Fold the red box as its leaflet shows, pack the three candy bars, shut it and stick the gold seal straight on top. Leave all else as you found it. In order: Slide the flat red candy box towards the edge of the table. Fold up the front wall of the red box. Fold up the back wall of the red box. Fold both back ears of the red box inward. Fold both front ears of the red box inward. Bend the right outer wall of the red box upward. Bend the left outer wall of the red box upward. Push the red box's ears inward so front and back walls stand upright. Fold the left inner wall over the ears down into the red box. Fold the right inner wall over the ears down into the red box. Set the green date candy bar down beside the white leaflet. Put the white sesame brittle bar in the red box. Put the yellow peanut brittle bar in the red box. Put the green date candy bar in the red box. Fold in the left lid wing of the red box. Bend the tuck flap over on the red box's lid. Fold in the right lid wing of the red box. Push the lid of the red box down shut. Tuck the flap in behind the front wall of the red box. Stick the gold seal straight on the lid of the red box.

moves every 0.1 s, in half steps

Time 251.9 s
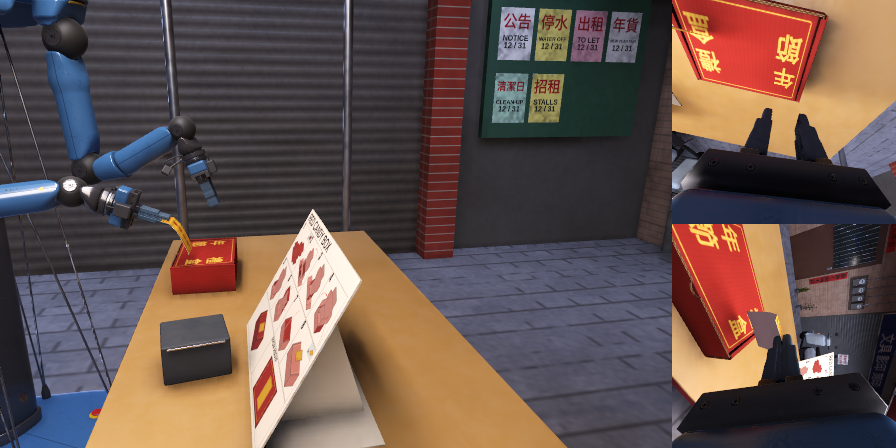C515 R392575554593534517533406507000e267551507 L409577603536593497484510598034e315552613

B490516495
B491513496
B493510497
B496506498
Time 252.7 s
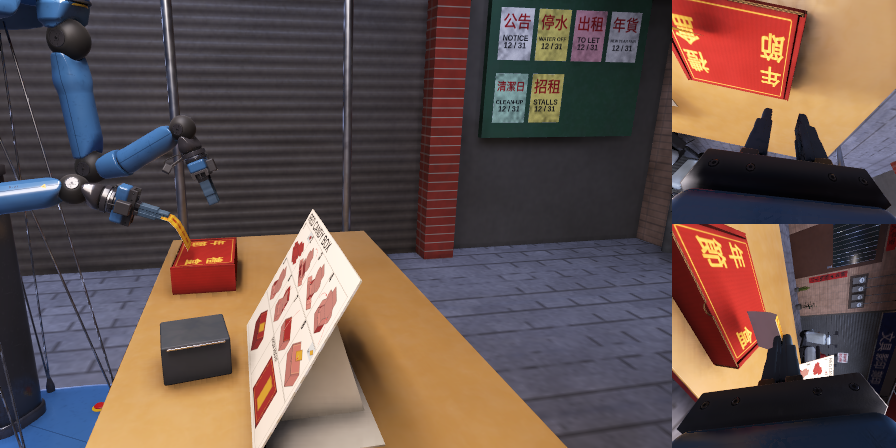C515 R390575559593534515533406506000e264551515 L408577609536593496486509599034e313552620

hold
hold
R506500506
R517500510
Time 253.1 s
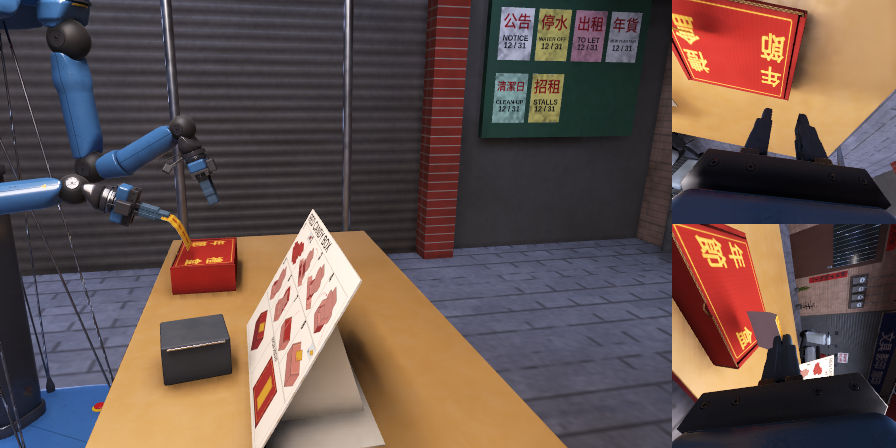C515 R390576560593534515533406506000e264551515 L408577609536593496486509599034e313552620

R529500519
R541502525
R554504534500498500500
R559504537
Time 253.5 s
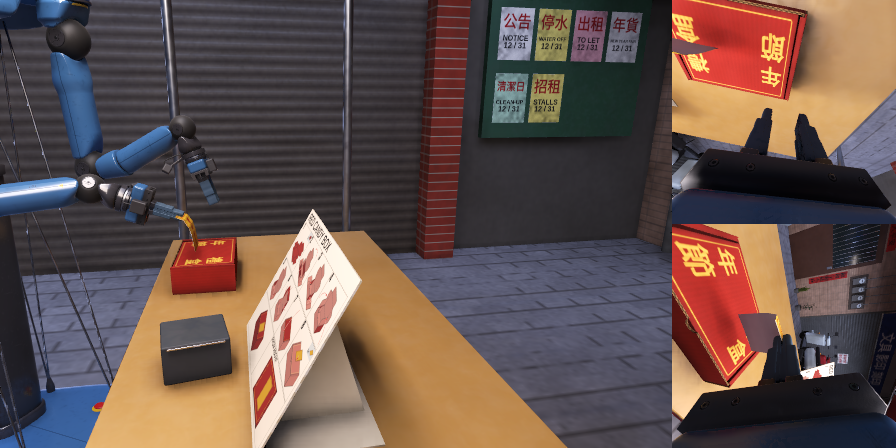C515 R399576565593534516533406506000e274552520 L408577609536593496486509599034e313552620

R555502535
R545502530
R531500520
R519500511
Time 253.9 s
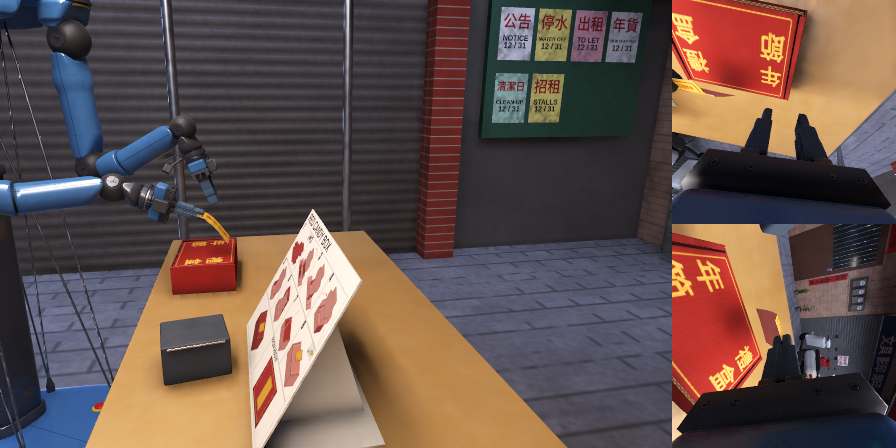C515 R409577572593534516533406506000e284551525 L408577609536593496486509599034e313552620

R508504504
R498508501
R494512499
R492518498
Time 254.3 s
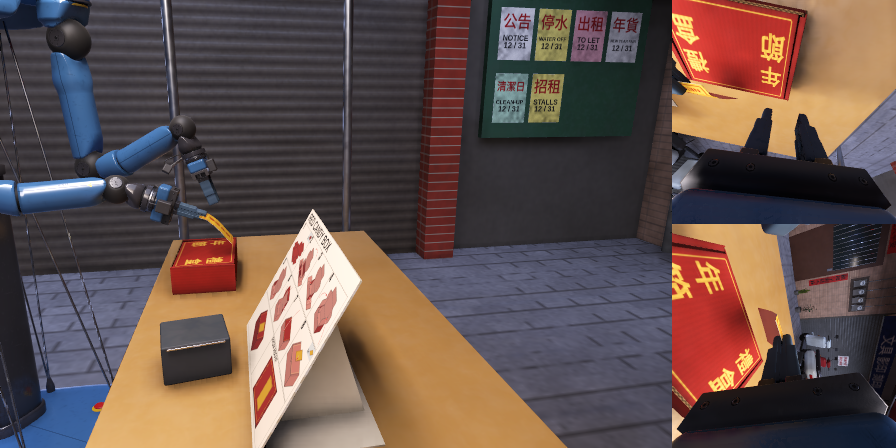C515 R410578572593534516533406506000e285550526 L408577609536593496486509599034e313552620

R489522498
R484526498
R482530498
R481532496 L501500497
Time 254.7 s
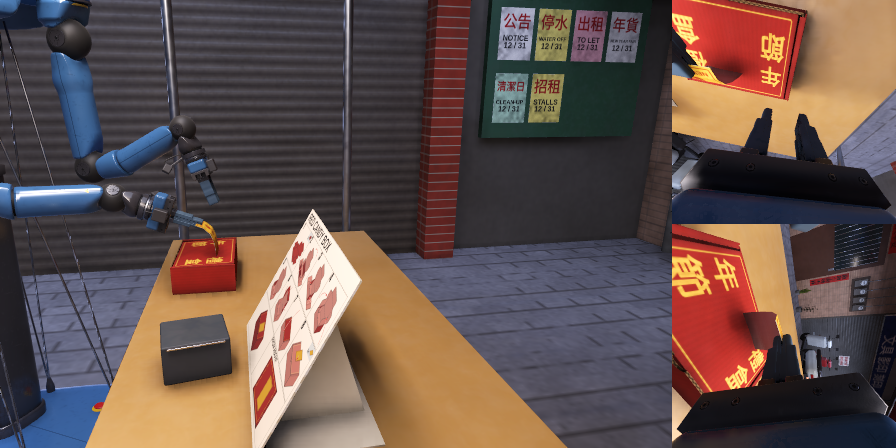C515 R407584572593534516533406506000e283551525 L408577609536593496486509599034e313552620

R478532496 L504506488501500504500
R475534495 L509512474501500509500
R478534496 L518524452502500513500
R481532496 L526534432502498518500
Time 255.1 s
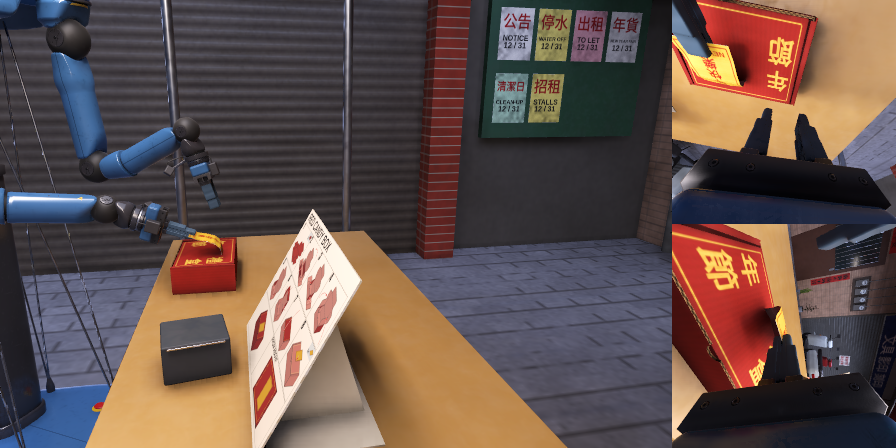C515 R402592571593534516533406506000e280551524 L410580603530595497485508599034e319551619

R483532497 L531542414502498525500
R488530496 L535544404503500529500
R491526497 L532540408503500527500
R494520499 L527534422500500522500
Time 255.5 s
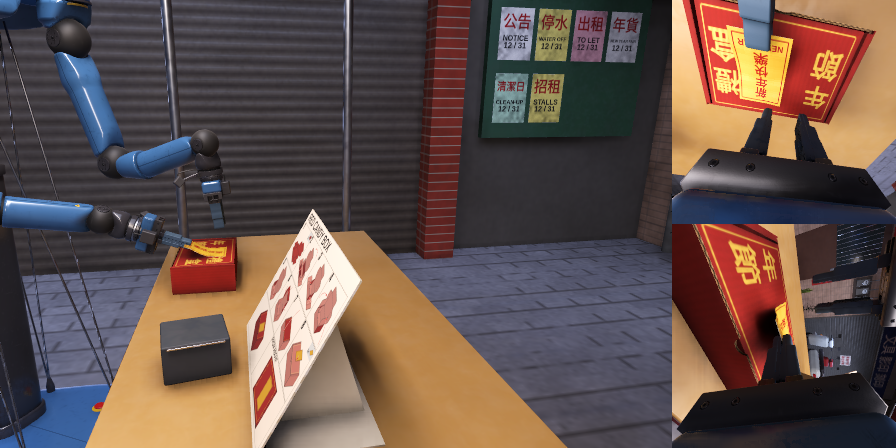C515 R399598570593534516533406506000e279551523 L417589583510599500483501599034e337546610

R496514501 L518524444500500514500
R497508499 L511514466499500510500
R497502499 L504506485
hold
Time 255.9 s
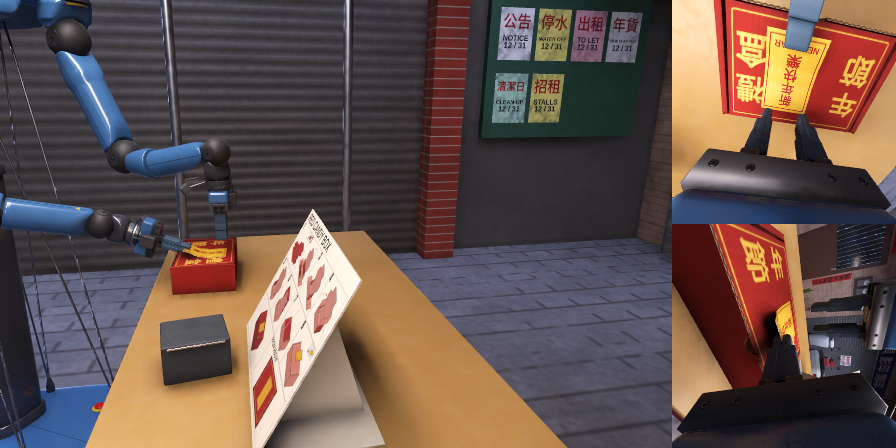C515 R398600570593534516533406506000e280551523 L420593574502600500483500599034e346542605

L500500500
R500500500
hold
hold
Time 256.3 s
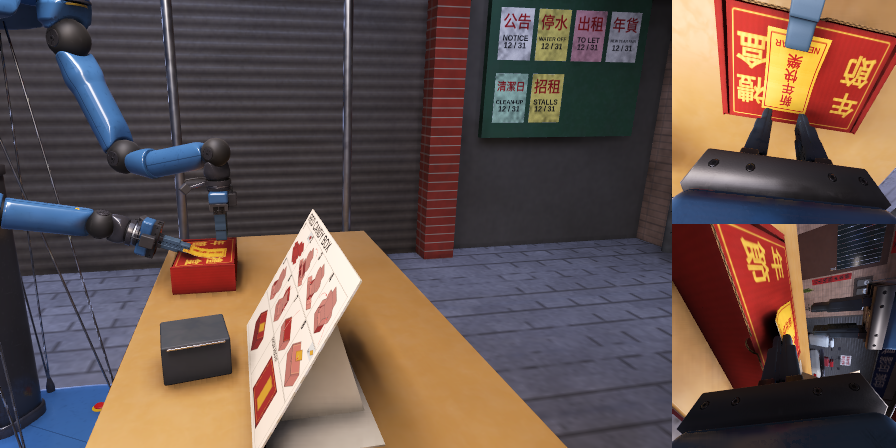C515 R398600570593534516533406506000e280551523 L420593574502600500483500599034e346542605

L500504500
L500512500
L497522499
L497528499
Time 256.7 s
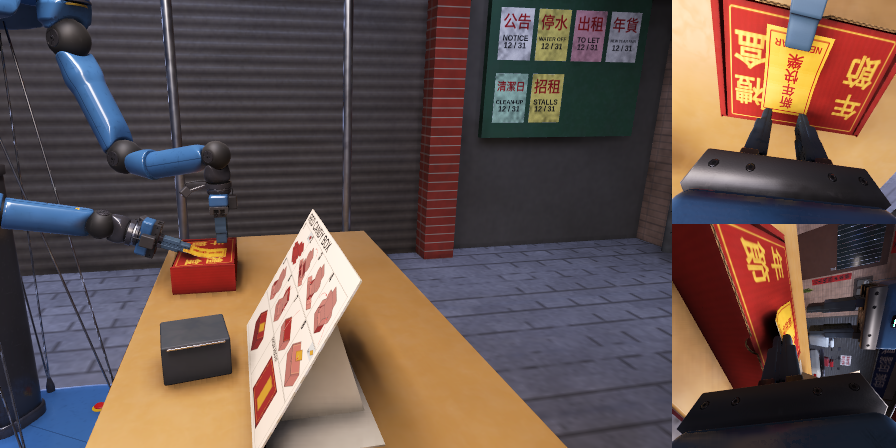C515 R398600570593534516533406506000e280551523 L420596574502600500483500599034e345542605

L499534498
L499534498
L499528498
L500520500500498500500
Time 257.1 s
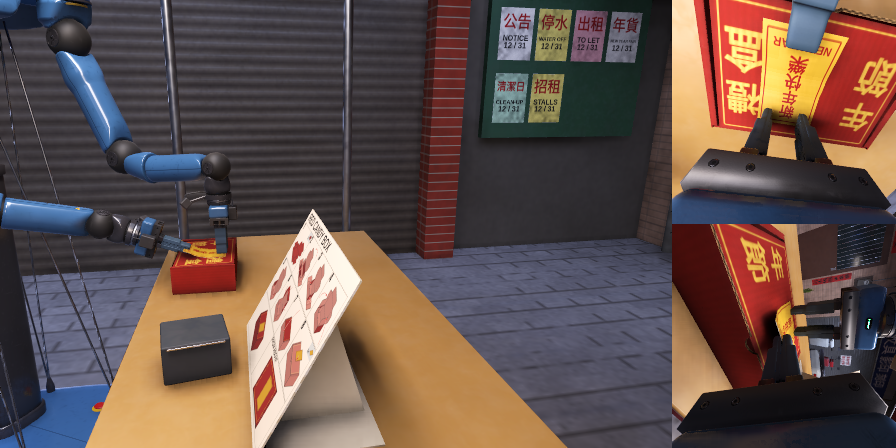C515 R398600570593534516533406506000e280551523 L420603574502600500483500599034e345542605

L500512500
L500510500
L500512500
R500500500500500500514
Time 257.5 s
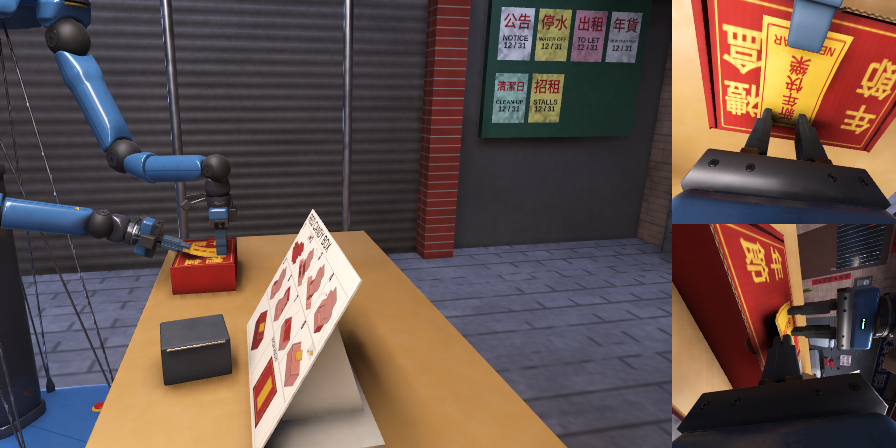C515 R398600570593534516533406506000e280551523 L420604574502600500482500598034e346542605

R502500499
R502498499
hold
hold
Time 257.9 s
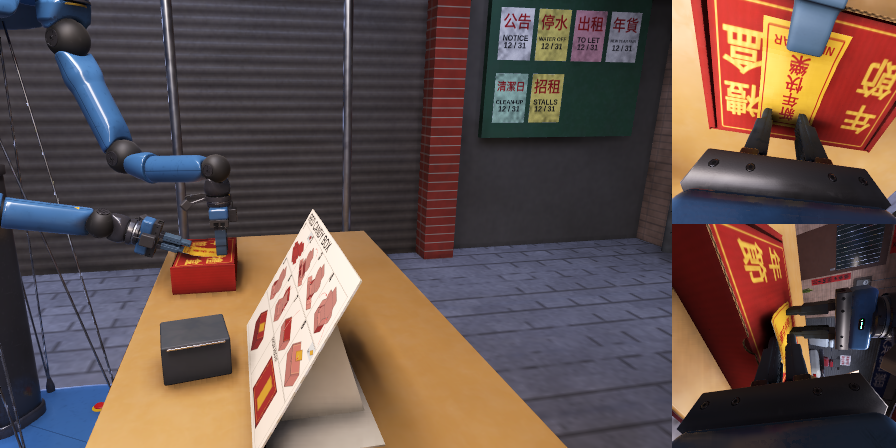C515 R399600570593534516533406506014e280551523 L420604574502600500482500598034e345542605

R494500499501500502500
R491498497
R482496495
R474492491 L498510501
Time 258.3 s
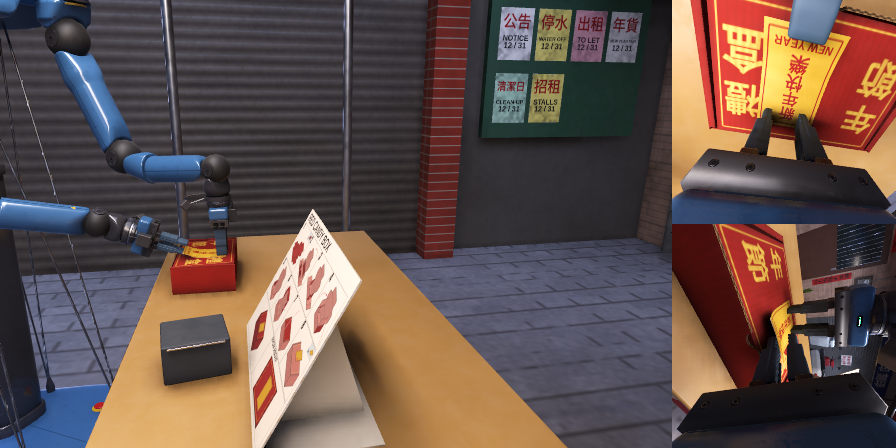C515 R396599570593534516534406506014e277552522 L420604574502600500482500598034e345542605

R472488476 L498498501
R475482459 L494488499
R482480437 L472486495
R492478423 L451492492
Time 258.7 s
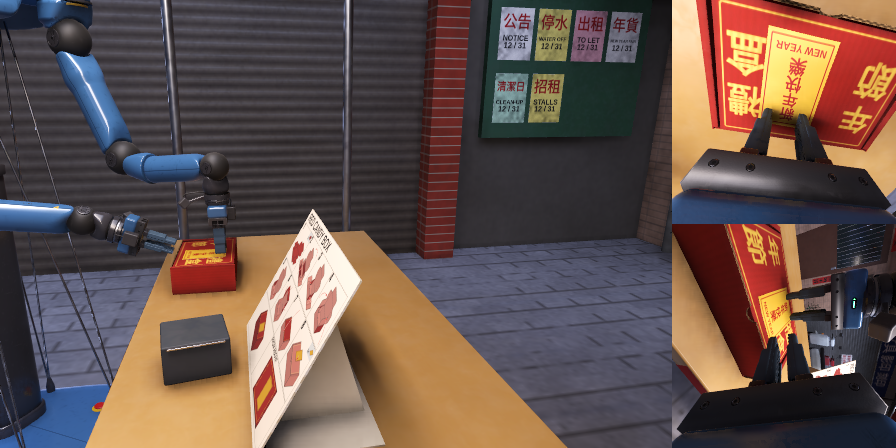C515 R390596561592535517534406506014e268552517 L418602573502600500482500598034e343543605

R501482430 L462502494
R506486441 L487510499
R509492446498500501500 L501514502
R510492447 L503514501
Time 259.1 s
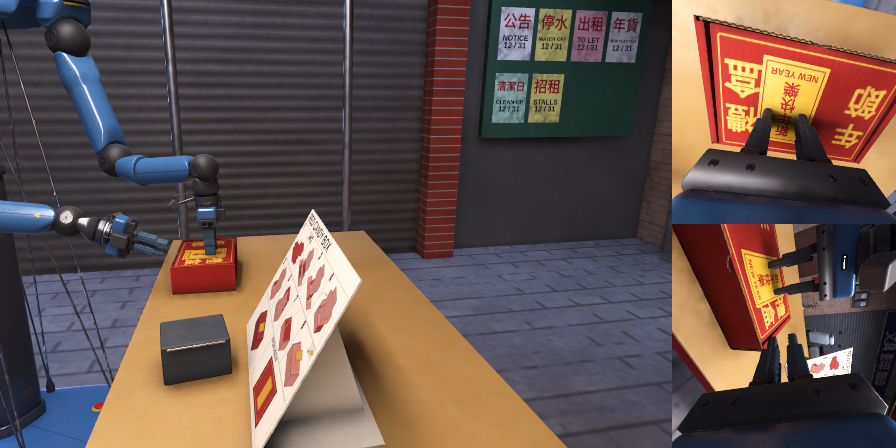C515 R391593547592535517534406506014e262551516 L413604573502600500482500598034e339545606

R510490447 L502510499
R508490447 L500512500
R509492448
R508494458 L500514500
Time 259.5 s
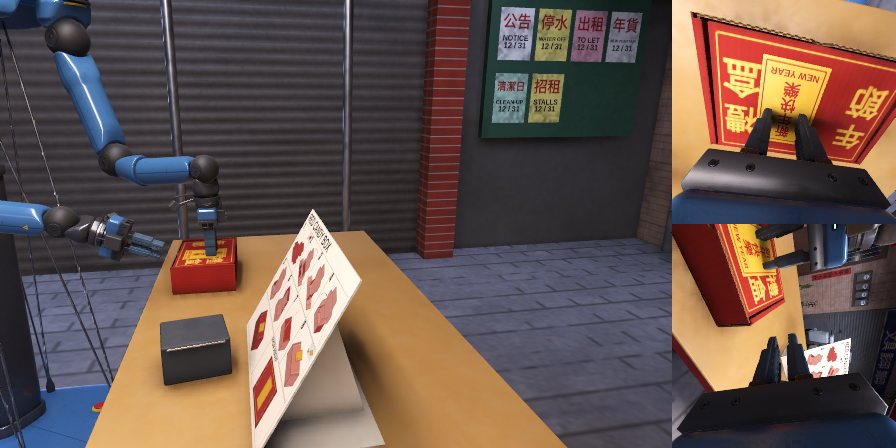C515 R392591535592535517534406506014e261551518 L413604573503600500482500598034e339545606

R507496471 L500510500
R504500485 L500500500
L494490499
R502500499 L469486494
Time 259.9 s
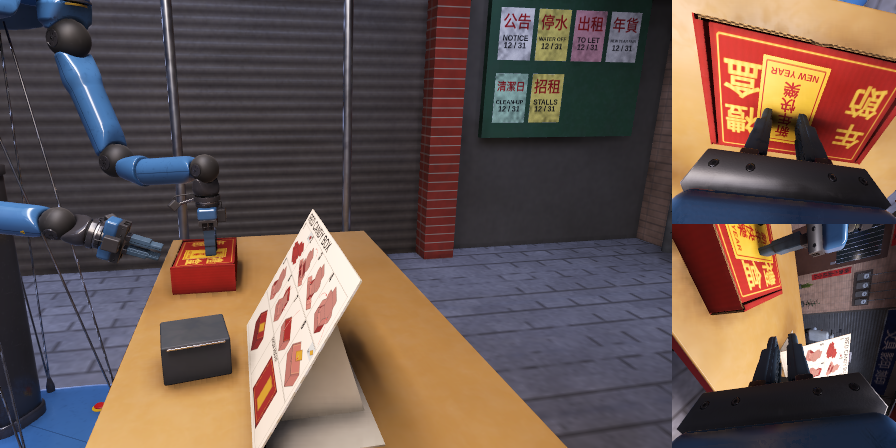C515 R393590531592535516534406506014e261551519 L413604573502600500482500598034e339545606

L450492490
L463508496
L487518499
L500518500
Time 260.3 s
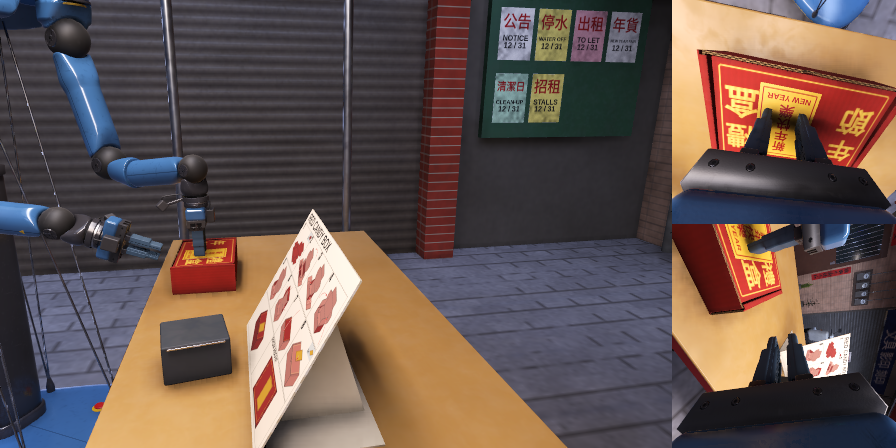C515 R393590531592535516534406506014e261551519 L405605571502600500482500598034e333547608

L504512499
hold
L503510501
L503498501
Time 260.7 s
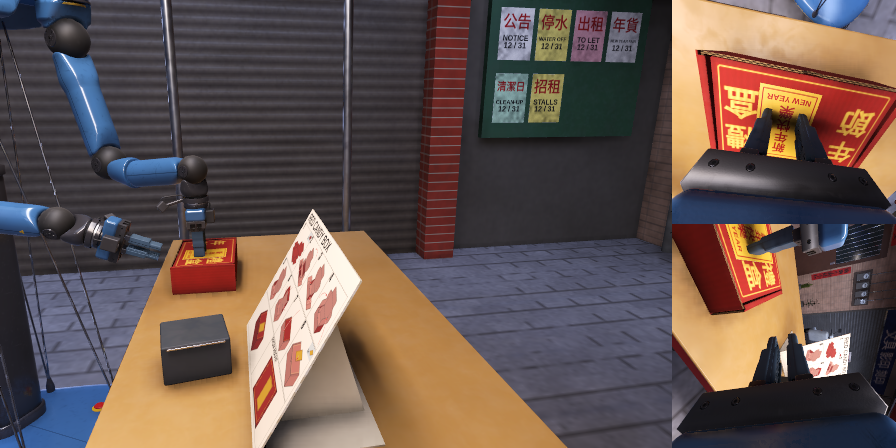C515 R393590531592535516534406506014e261551519 L405604571502600500482500598034e333547608

L496488498
L472486495
L451494492
L465508495
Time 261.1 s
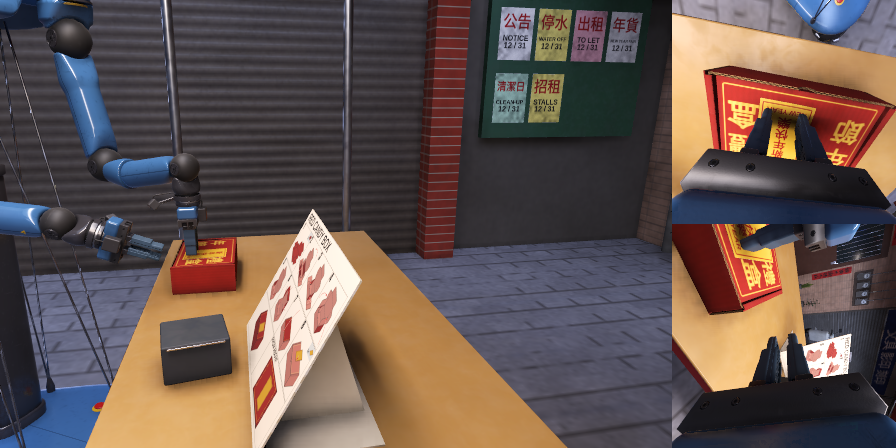C515 R394590531592535516534406506014e261551519 L399603570502600500482500598034e329549609

L487518499
L500518500
L502512499
hold
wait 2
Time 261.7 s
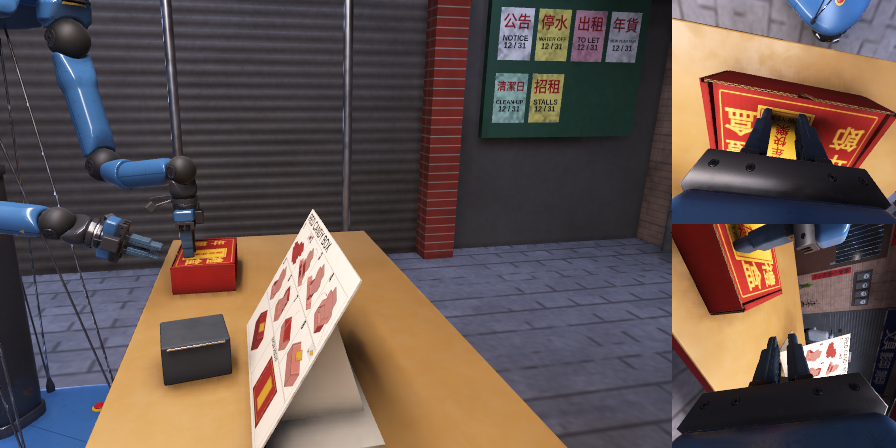C515 R393590531592535516534406506014e261551519 L398605570502600500482500598034e328549609

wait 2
R504502499
hold
R503502498
hold
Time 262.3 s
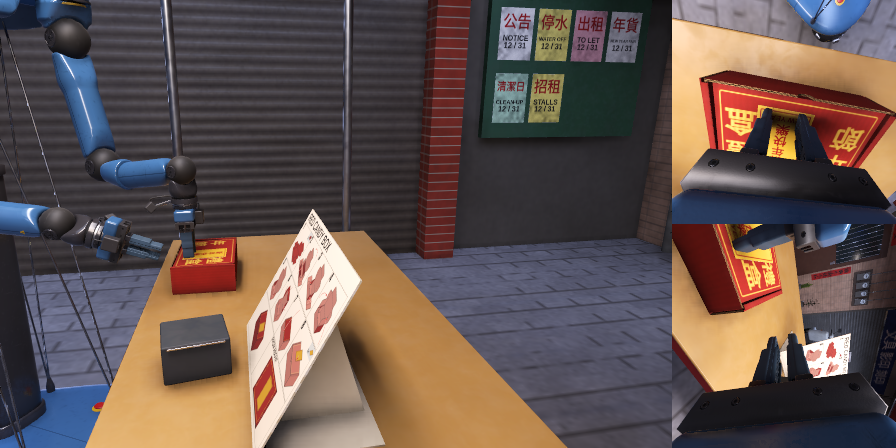C515 R393590531592535516534406506014e262551519 L398605570502600500482500598034e328549609

hold
L503510501
L502500499
L501486502
L501462509502500496500
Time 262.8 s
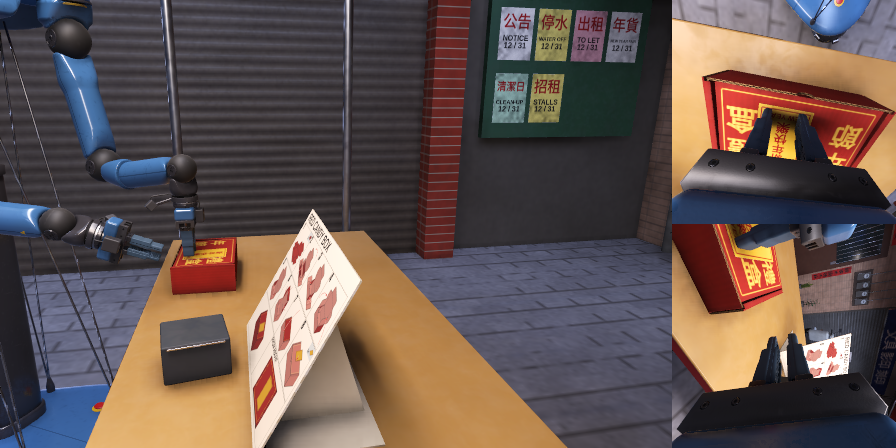C515 R394591531592535516534406506014e262551519 L399603570502600500482500598034e328549609

L499444520502500489500
L496434537504502481500
R498498501 L496432551504500473500
L497442557506500469500
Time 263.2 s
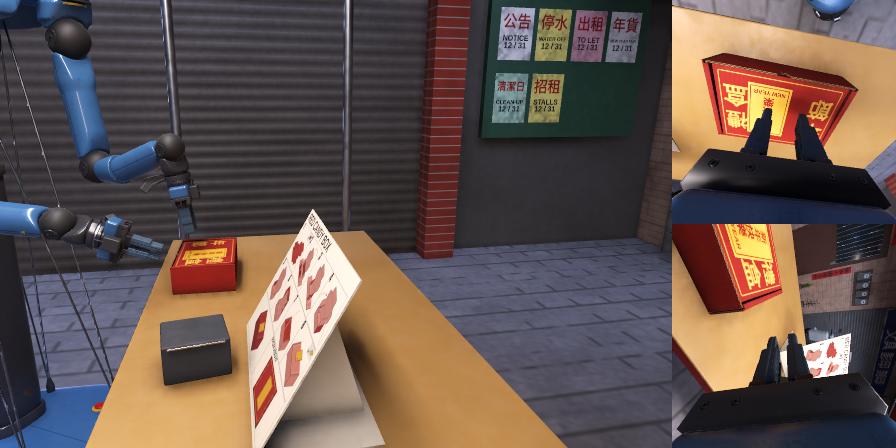C515 R394590531592535516534406506014e262551519 L398588579519598503482501598034e320551614

L499454556506500469500
L500468543504500478500
L499480527503500486500
L499490513503500493500
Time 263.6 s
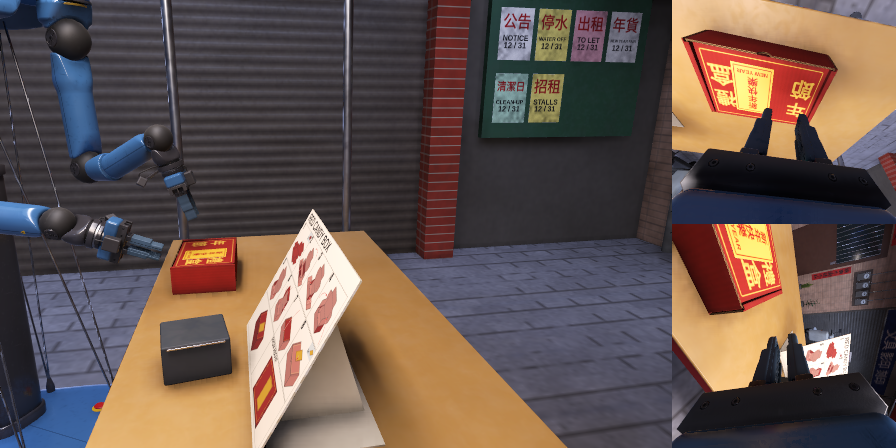C515 R394590531592535516534406506014e262551519 L398582588533594505483500598034e311552619

hold
hold
hold
hold
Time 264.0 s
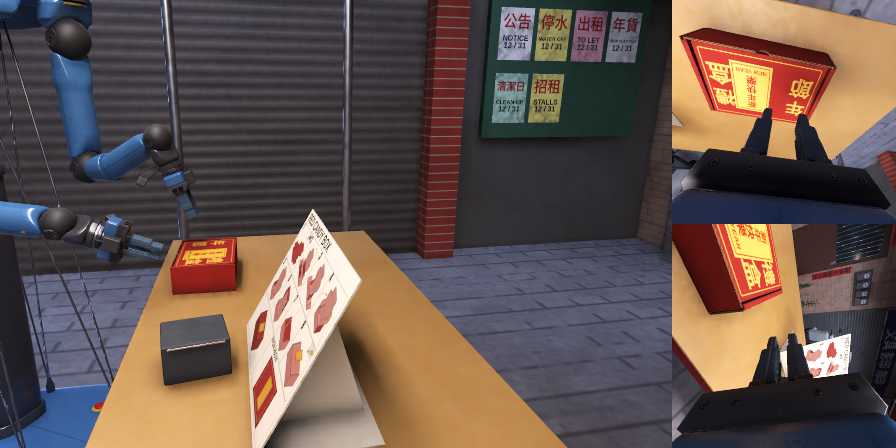C515 R394590531592535516534406506014e262551519 L398582588533594506482500598034e311552619

hold
hold
hold
hold
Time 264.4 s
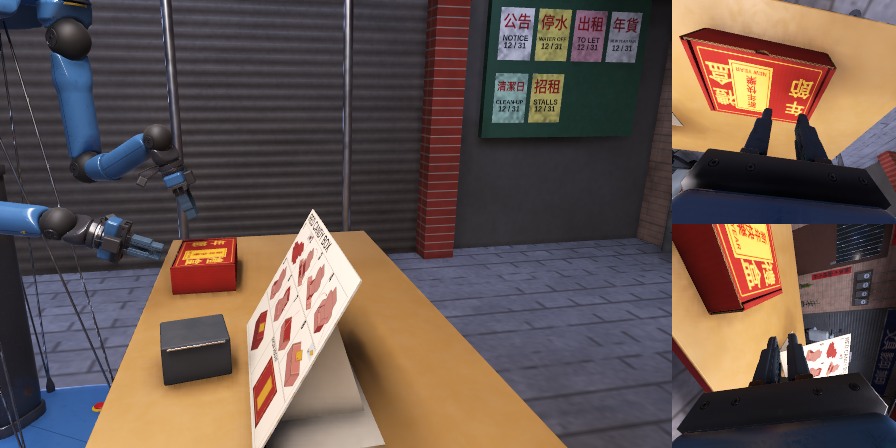C515 R394590531592535516534406506014e262551519 L398582588533594506482500598034e311552619

hold
hold
hold
hold
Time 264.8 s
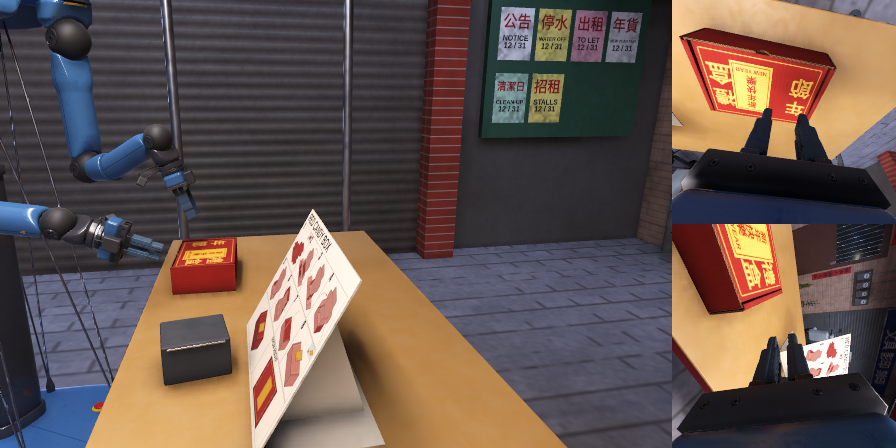C515 R394590531592535516534406506014e262551519 L398582588533594506482500598034e311552619

done
